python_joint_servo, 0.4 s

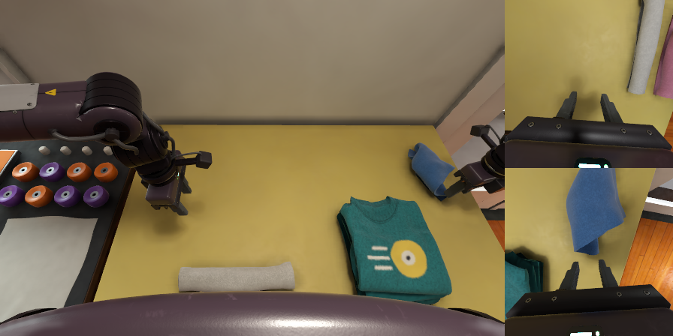R joints 106 79 -126 82 -68 5 79, 430 -546 852, 4 -2 -100, 24 -97 3, 36. L joints 104 51 -112 127 -71 2 74, 373 157 911, 0 -10 -100, -100 1 -1, 45. Torso joints 718. Base. Head 0 56. Camera 124 -1 1416, 56 0 -83, 0 -100 0
right.servo_j([1.854, 1.377, -2.195, 1.423, -1.190, 0.082, 1.377])
right.gripper.move(0.036)
left.servo_j([1.821, 0.888, -1.949, 2.208, -1.233, 0.040, 1.289])
left.gripper.move(0.045)
torso.move(0.718)
base.move(0.000, 0.000, 0.000)
head.move(0.000, 0.979)

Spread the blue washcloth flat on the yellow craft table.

right.servo_j([1.671, 1.175, -2.204, 1.075, -1.101, 0.392, 1.352])
right.gripper.move(0.042)
left.servo_j([1.822, 0.891, -1.949, 2.213, -1.233, 0.038, 1.290])
